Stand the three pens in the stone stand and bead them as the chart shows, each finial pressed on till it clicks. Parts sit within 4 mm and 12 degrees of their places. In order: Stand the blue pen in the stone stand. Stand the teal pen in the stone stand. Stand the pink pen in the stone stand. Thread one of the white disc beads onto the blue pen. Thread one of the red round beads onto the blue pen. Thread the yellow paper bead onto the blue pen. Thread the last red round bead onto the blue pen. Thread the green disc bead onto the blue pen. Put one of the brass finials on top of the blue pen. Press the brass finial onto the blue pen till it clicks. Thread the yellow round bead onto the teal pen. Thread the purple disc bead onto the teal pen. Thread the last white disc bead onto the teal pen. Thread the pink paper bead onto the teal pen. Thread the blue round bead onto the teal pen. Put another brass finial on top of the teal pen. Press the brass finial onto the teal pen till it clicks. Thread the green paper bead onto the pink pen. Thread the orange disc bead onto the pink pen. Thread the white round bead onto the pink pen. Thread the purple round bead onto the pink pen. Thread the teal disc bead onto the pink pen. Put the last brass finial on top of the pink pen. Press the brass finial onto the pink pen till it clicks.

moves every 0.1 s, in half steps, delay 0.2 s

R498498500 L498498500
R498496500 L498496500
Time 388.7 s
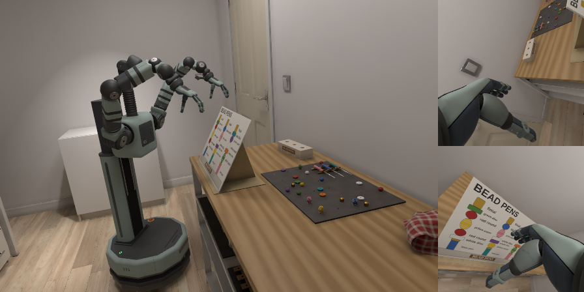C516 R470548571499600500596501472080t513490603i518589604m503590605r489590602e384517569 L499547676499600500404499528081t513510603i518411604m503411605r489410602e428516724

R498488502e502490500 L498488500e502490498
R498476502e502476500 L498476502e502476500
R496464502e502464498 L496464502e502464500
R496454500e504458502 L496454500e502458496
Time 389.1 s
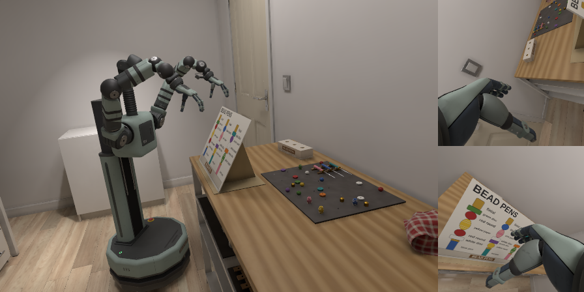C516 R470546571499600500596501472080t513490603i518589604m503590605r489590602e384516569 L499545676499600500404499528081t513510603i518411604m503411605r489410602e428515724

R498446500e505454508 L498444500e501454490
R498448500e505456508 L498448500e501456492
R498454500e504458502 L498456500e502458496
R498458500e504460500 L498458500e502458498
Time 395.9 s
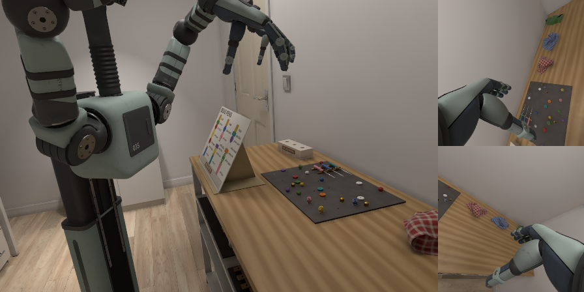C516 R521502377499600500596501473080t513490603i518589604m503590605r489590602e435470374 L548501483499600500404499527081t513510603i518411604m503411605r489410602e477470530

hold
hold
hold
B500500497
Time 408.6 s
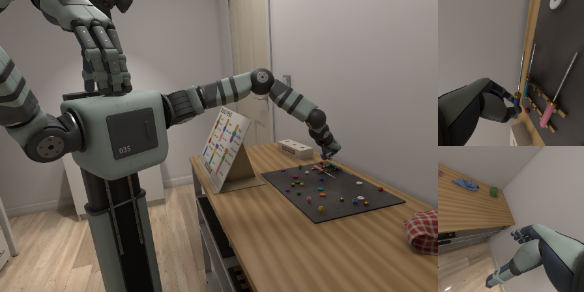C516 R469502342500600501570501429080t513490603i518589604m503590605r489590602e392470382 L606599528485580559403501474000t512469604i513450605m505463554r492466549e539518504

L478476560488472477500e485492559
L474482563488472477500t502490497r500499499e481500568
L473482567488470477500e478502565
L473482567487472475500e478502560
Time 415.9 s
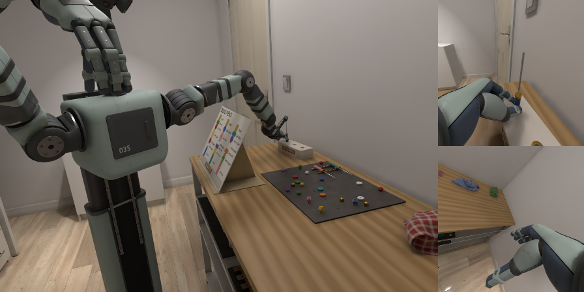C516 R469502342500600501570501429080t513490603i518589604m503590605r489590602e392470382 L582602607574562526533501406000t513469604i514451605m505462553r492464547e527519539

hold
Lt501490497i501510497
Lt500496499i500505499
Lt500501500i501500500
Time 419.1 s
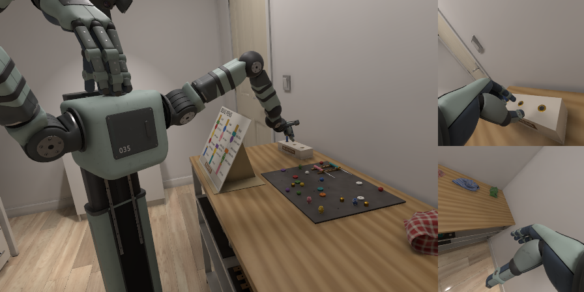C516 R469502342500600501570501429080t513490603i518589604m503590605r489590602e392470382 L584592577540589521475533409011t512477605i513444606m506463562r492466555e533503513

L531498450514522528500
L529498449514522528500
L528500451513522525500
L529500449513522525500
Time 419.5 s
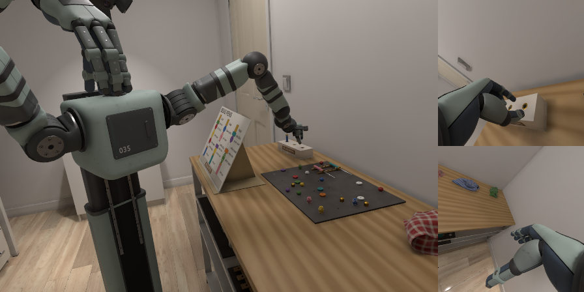C516 R469502342500600501570501429080t513490603i518589604m503590605r489590602e392470382 L591593567525593526453535419011t512477605i513444606m506463562r492466555e535504504

L529498449515522526500
L531498450515522526500
L531500450515522526500
L529500449515522526500
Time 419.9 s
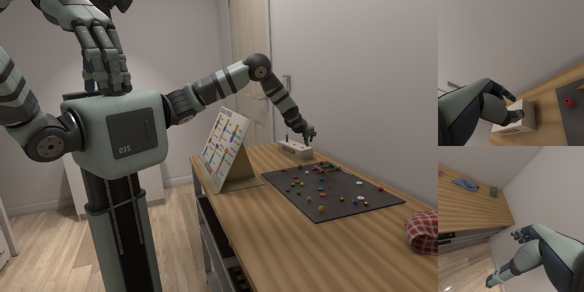C516 R469502342500600500570501429080t513490603i518589604m503590605r489590602e392470382 L597593556511594533434532432011t512477605i513444606m506463562r492466555e536506495

L527500449515522526500
L529500449515522526500
L528500451513522525500
L528500451513522525500
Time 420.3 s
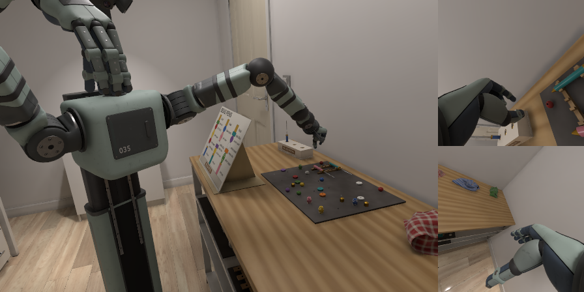C516 R469502342500600501570501429080t513490603i518589604m503590605r489590602e392470382 L604593546499591542418523447011t512477605i513444606m506463562r492466555e537510487

L526502452514522528500
L525506454514522528500
L521514461512518523500
L517524466508514517500
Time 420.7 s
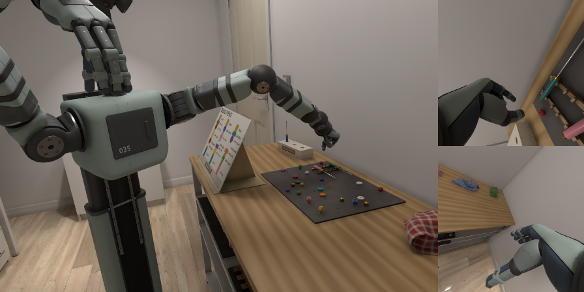C516 R469502342500600501570501429080t513490603i518589604m503590605r489590602e392470382 L610594535488584552407510463011t512477605i513444606m506463562r492466555e537515480

L510528478505510509500
L505528489
L500520496
hold
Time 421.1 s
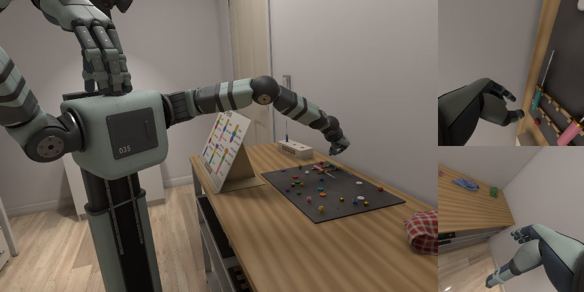C516 R469502342500600501570501429080t513490603i518589604m503590605r489590602e392470382 L615598528484579559403499474011t512477605i513444606m506463562r492466555e538523478

hold
hold
L499514502
L500532504
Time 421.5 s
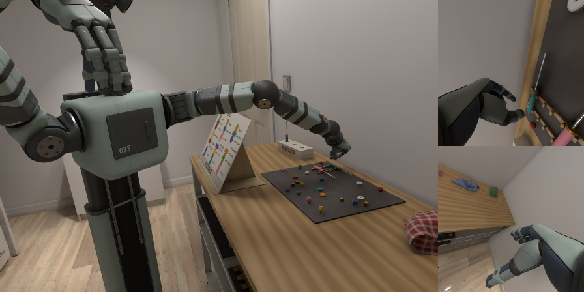C516 R469502342500600501570501429080t513490603i518589604m503590605r489590602e392470382 L615601528484579559403500475011t512477605i513444606m506463562r492466555e538526478

L500536504
L499530502
L497524501
L496518500
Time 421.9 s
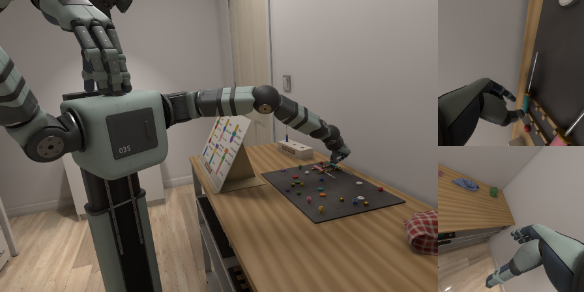C516 R469502342500600501570501429080t513490603i518589604m503590605r489590602e392470382 L616607528484579559403500475011t512477605i513444606m506463562r492466555e539532479

L496510498
hold
hold
hold
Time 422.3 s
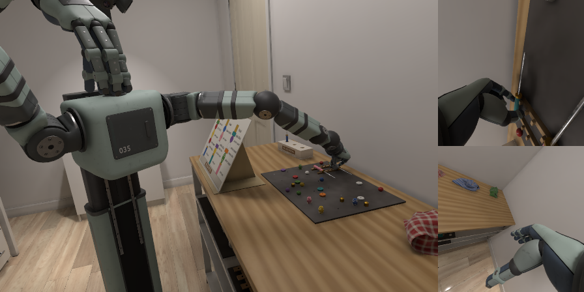C516 R469502342500600501570501429080t513490603i518589604m503590605r489590602e392470382 L616611528484579559403500475011t512477605i513444606m506463562r492466555e539535480

Lt500496500i500505500
Lt500494500i500506500
Li500506500
Lt500495500i500507500
Lt500495500i501507500
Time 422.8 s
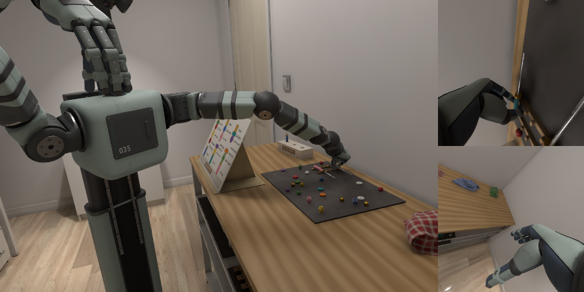C516 R469502342500600501570501429080t513490603i518589604m503590605r489590602e392470382 L616611528484579559403500475004t513472605i513449606m506463562r492466555e539535480

Lt500498499i501503499
Lt500495498i501507497
Lt502491496i502511495m500500498r500500498
Lt502487496i502513495m500500497
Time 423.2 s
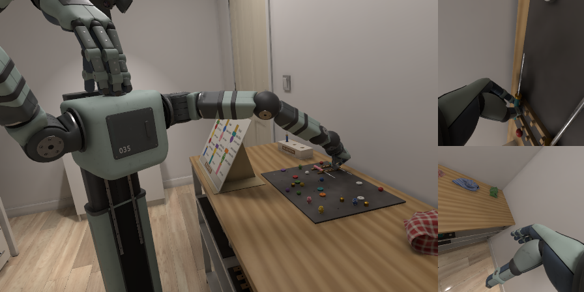C516 R469502342500600501570501429080t513490603i518589604m503590605r489590602e392470382 L616611528484579559403500475001t512471605i513451607m506463562r492466555e539535480

Lr500500497
Li502512495m500500497
Lr500500498
Lm500500497r500500498
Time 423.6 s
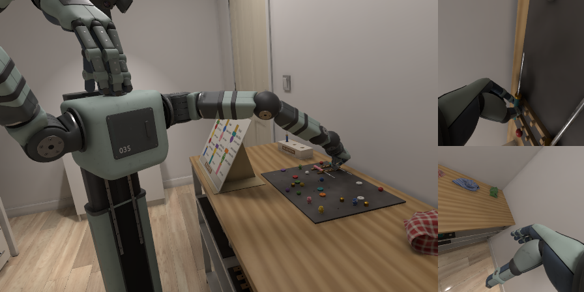C516 R469502342500600501570501429080t513490603i518589604m503590605r489590602e392470382 L616611528484579559403500475000t512470604i513452606m506463559r492466552e539535480

hold
Lt502489496m500500497r500500498
L496484500
L497460501m500500498r500499498
L495440507501500498500
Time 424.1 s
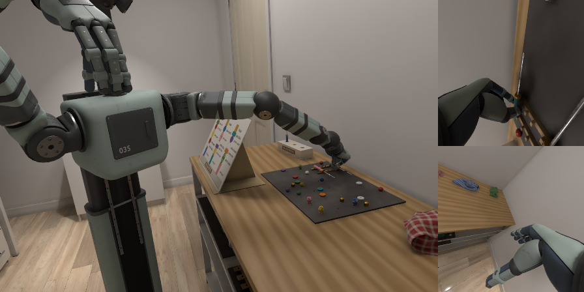C516 R469502342500600501570501429080t513490603i518589604m503590605r489590602e392470382 L616611528484579559403500475000t513470604i514452606m506463555r492466550e539535480

L488428517501498498500
L482432525497490492500m500499499r500499499
L481450533492480483500
L478468540487474479500
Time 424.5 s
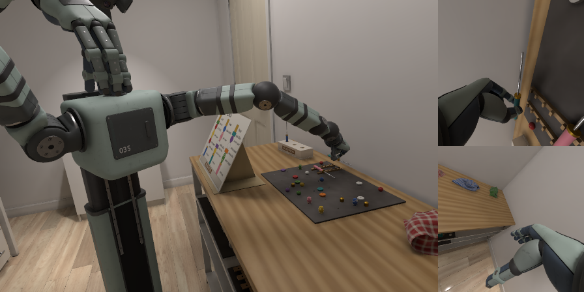C516 R469502342499600501570501429080t513490603i518589604m503590605r489590602e392470382 L615601530484579559403500474000t513470604i514452606m506463554r492465548e538525479

L475478546488472477500
L474482550488472477500
L471484551488472477500
L469484554488472477500
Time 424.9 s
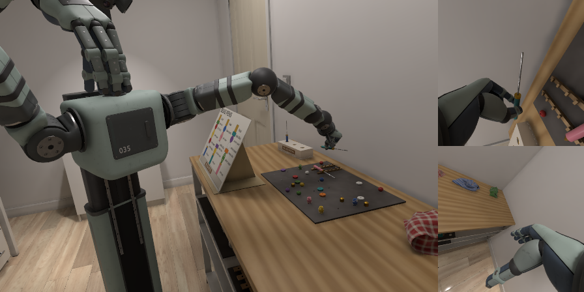C516 R469502342500600501570501429080t513490603i518589604m503590605r489590602e392470382 L611593538487585551410511458001t513470604i514452606m506462553r492464547e538516482

L469484554487472475500
L468486553486472476500
L468486552488472477500
L470486552488472477500
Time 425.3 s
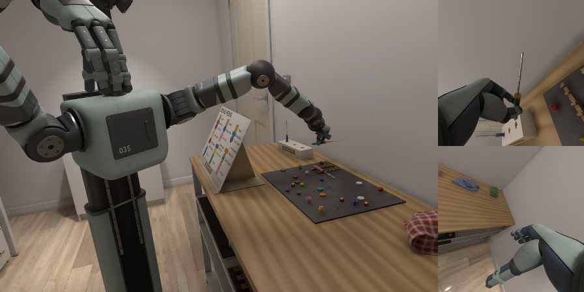C516 R469502342499600501570501429080t513490603i518589604m503590605r489590602e392470382 L605591549493591540424521438001t513470604i514452606m506462553r492464547e537510490

L469484554488472477500
L468484553486472476500
L468486552487472475500
L468486552489472475500
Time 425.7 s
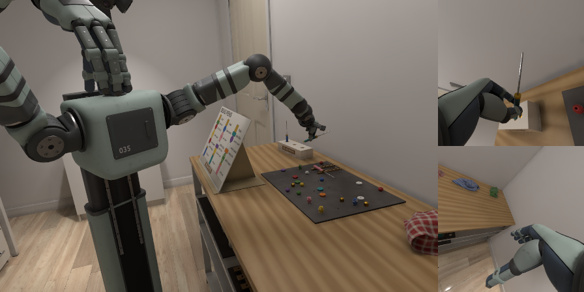C516 R469502342500600501570501429080t513490603i518589604m503590605r489590602e392470382 L599588560501595531443526422001t513470604i514452606m506462553r492464547e536505498

L470486552488472477500
L470486552488472477500
L468486553488472477500
L468486552486472476500
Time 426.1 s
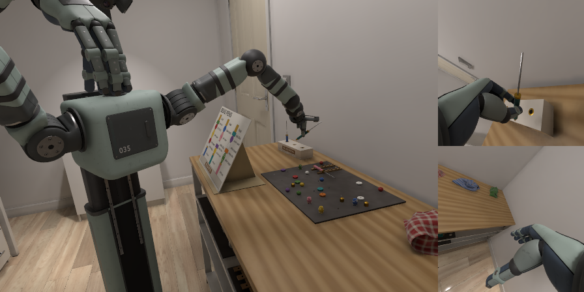C516 R469502342500600501570501429080t513490603i518589604m503590605r489590602e392470382 L593586571513596523465526410001t513470604i514452606m506462553r492464547e533501508

L471488551486472476500
L475490546488472477500
L481492542489472475500
L490496537488474477500
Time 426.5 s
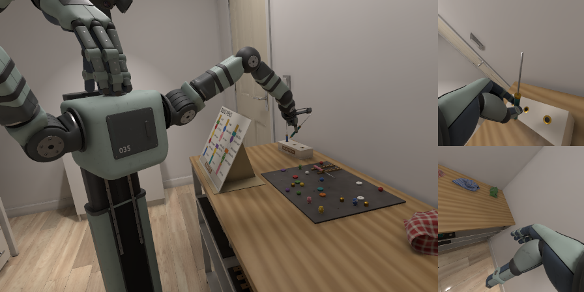C516 R469502342500600501570501429080t513490603i518589604m503590605r489590602e392470382 L588584582525595518490521403001t513470604i514452606m506462553r492464547e530499517

L498502534489476480500
L511508529491476481500
L523514521491478481500
L528516515491480481500
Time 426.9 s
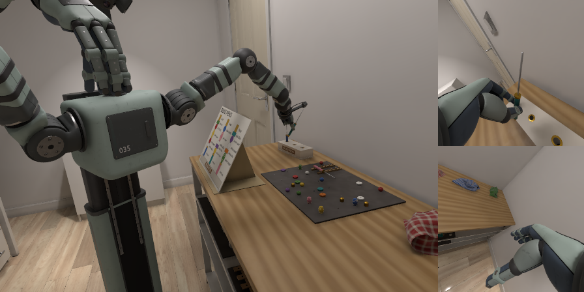C516 R469502342500600501570501429080t513490603i518589604m503590605r489590602e392470382 L586584590537592516512512401001t513470604i514452606m506462553r492464547e528500524

L527516512490480483500
L516518507492486488500
L504520502496494494500
L496514500499498497500
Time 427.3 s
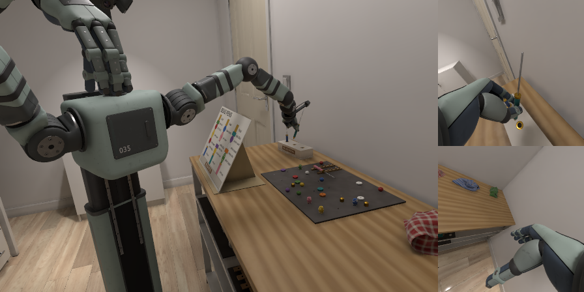C516 R469502342499600501570501429080t513490603i518589604m503590605r489590602e392470382 L593587594547587516529503404001t513470604i514452606m506462553r492464547e530508529

hold
L496500500
hold
hold
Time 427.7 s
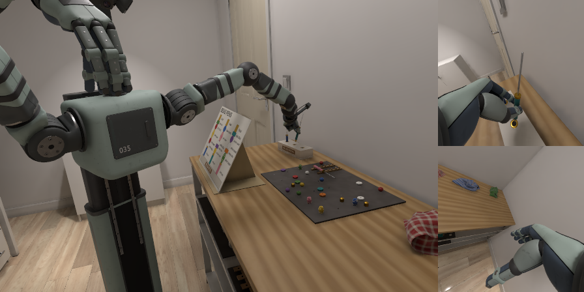C516 R469502342500600501570501429080t513490603i518589604m503590605r489590602e392470382 L593591594548586516532500405001t513470604i514452606m506462553r492464547e530512530

hold
hold
L496500500
L494502499499500502500
L492506499
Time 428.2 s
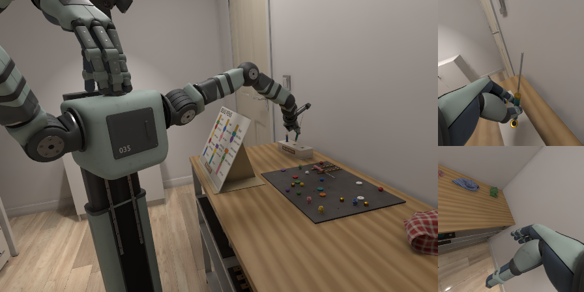C516 R469502342500600501570501429080t513490603i518589604m503590605r489590602e392470382 L593591594548586516532500405001t513470604i514452606m506462553r492464547e530512530

L492506499499500502500
L492508499
L494508499
L494508499
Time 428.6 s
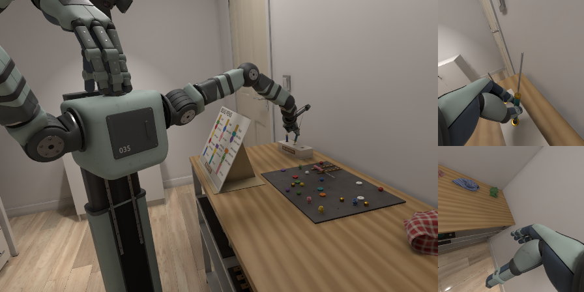C516 R469502342500600501570501429080t513490603i518589604m503590605r489590602e392470382 L592593594547587516532500405001t513470604i514452606m506462553r492464547e530512530

L495506498
L493506497
L492506499
L494506499
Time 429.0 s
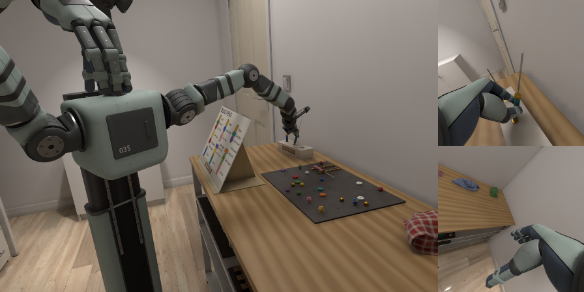C516 R469502342500600501570501429080t513490603i518589604m503590605r489590602e392470382 L592595594547587516532500405001t513470604i514452606m506462553r492464547e530513530

hold
L497502501
hold
L497502501
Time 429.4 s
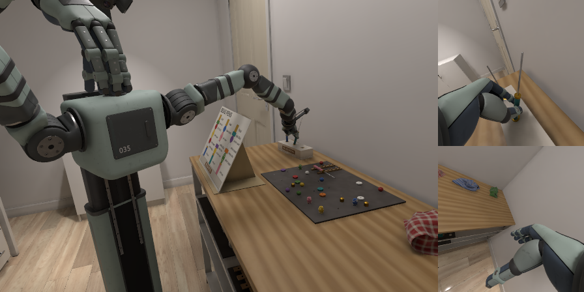C516 R469502342500600501570501429080t513490603i518589604m503590605r489590602e392470382 L591596594547587516532500405001t513470604i514452606m506462553r492464547e531514530

L498500499501500498500
L496500498502500496500
L494500499502500495500
L490500498503500488500
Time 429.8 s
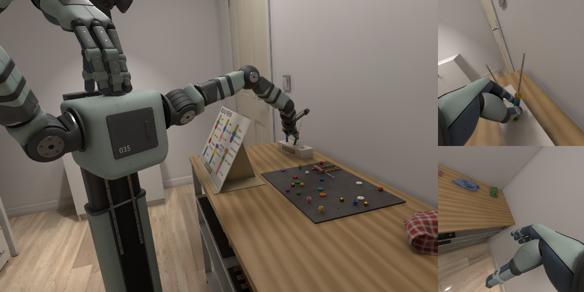C516 R469502342500600501570501429080t513490603i518589604m503590605r489590602e392470382 L592597594548586516532500405001t513470604i514452606m506462553r492464547e531515531

L488498497504500482500
L486498496506500476500
L486500496509500475500
L486502496509500475500
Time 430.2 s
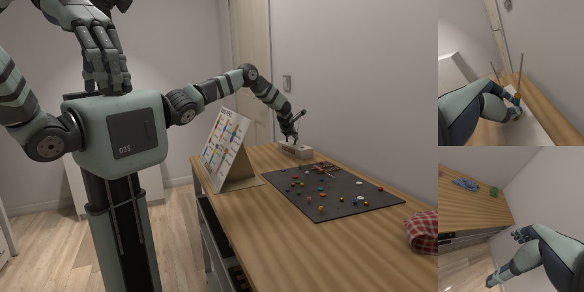C516 R469502342500600501570501429080t513490603i518589604m503590605r489590602e392470382 L590597593558579519532500405001t513470604i514452606m506462553r492464547e529512532

L486504496508500477500
L488506497507500479500
L490506498505500483500
L492506499502500490500
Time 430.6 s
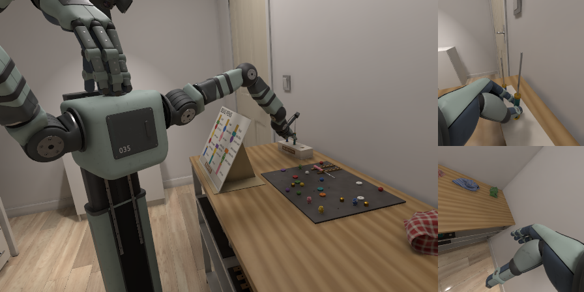C516 R469502342500600501570501429080t513490603i518589604m503590605r489590602e392470382 L588598593569569524532500405001t513470604i514452606m506462553r492464547e529512533

L494506499500500496500
L496508500501500498500
L498508499
L498506499
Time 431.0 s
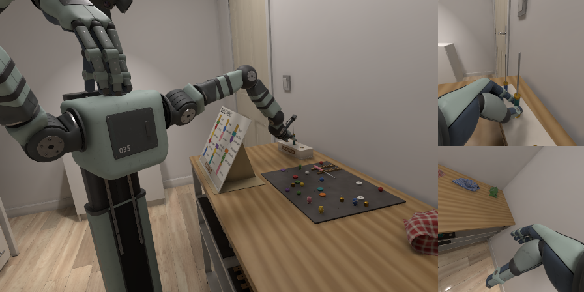C516 R469502342500600501570501429080t513490603i518589604m503590605r489590602e392470382 L588600592573563525532500405001t513470604i514452606m506462553r492464547e529514534

L497506501
L497508501
L496506500
L496502498
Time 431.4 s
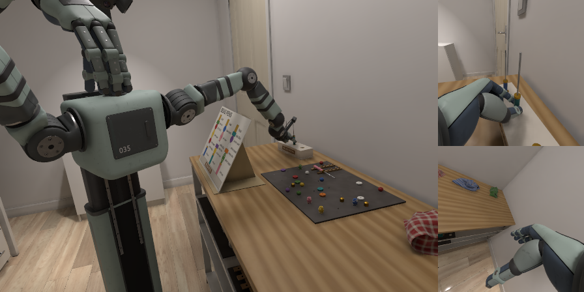C516 R469502342500600501570501429080t513490603i518589604m503590605r489590602e392470382 L588602593573563525532500405001t513470604i514452606m506462553r492464547e529516535

hold
hold
Lt501492498i501510497
Lt500497499i500503499
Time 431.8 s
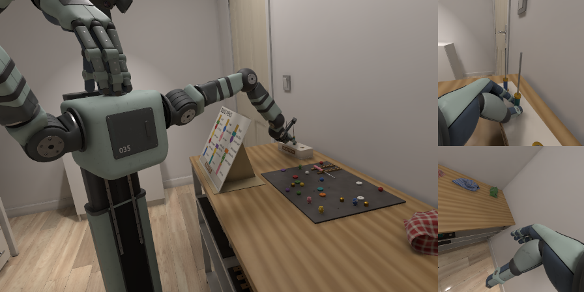C516 R469502342500600501570501429080t513490603i518589604m503590605r489590602e392470382 L588602592573563525532500405001t513470604i514452606m506462553r492464547e529517535

Lt500501500i501500500
Li500499500
Lt500501500
Li500499500
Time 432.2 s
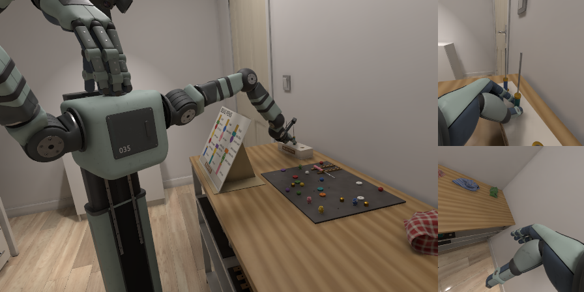C516 R469502342500600501570501429080t513490603i518589604m503590605r489590602e392470382 L588602592573563525532500405003t513472604i514451606m506462553r492464547e529517535

Lt500503500i500497500
Lt500506500i499492499m500501502r500501502
Li499494499m500501503r500501504
Lt499503500m500501506r500501505
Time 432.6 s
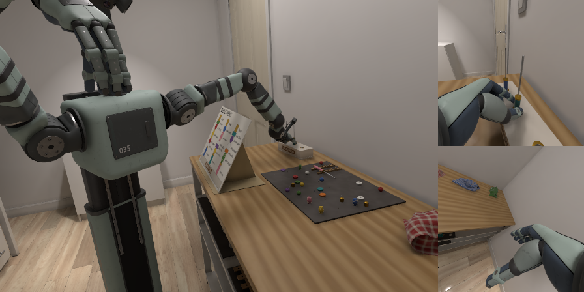C516 R469502342500600501570501429080t513490603i518589604m503590605r489590602e392470382 L588603592573563525532500405006t513474605i514448606m506462553r492465547e529517535

Lm500500504r500501505
Lr500501504
Li500501500m500500502
hold
